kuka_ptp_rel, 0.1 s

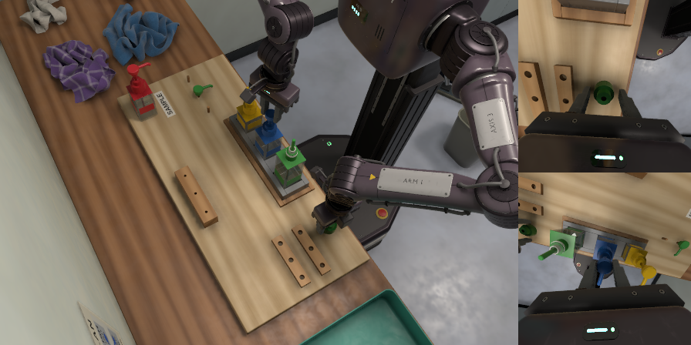R joints 114 11 -110 112 -68 16 168, 378 5 227, 1 0 -100, 35 -94 1, 28. L joints 90 63 -123 118 -60 -15 51, 350 273 53, 0 0 -100, -100 -1 0, 52. Torso joints 789. Base. Camera 770 558 1168, -26 -40 -88, -86 50 3

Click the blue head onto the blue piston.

R: PTP_REL {A1 0.48, A2 0.21, A3 0.66, A4 -0.44, A5 -0.72, A6 1.77, A7 -0.53}
R: GRIP(18.2)
L: PTP_REL {A1 0.03, A2 0.11, A3 -0.01, A4 0.18, A5 -0.02, A6 -0.11, A7 0.05}
